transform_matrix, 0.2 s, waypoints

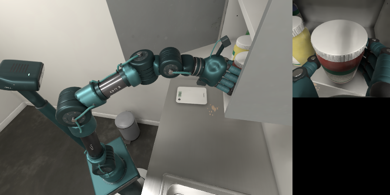R 627 -238 523, 81 -49 -31, -52 -86 0, 74, tips 0 -48 144, 35 41 147, 12 44 147, -12 44 147, -35 43 147. Camera 212 -442 875, 22 65 -73, 86 -48 -17
matrix: 0.270 -0.518 0.812 0.627 -0.160 -0.856 -0.492 -0.238 0.949 0.003 -0.314 0.523; gripper: 0.074; thumb: 0.000 -0.048 0.144; index: 0.035 0.041 0.147; middle: 0.012 0.044 0.147; ring: -0.012 0.044 0.147; little: -0.035 0.043 0.147

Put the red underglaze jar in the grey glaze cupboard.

matrix: 0.264 -0.518 0.814 0.643 -0.158 -0.855 -0.493 -0.247 0.951 0.002 -0.308 0.516; gripper: 0.059; thumb: 0.000 -0.016 0.139; index: 0.035 0.027 0.145; middle: 0.012 0.029 0.145; ring: -0.012 0.029 0.146; little: -0.035 0.029 0.146
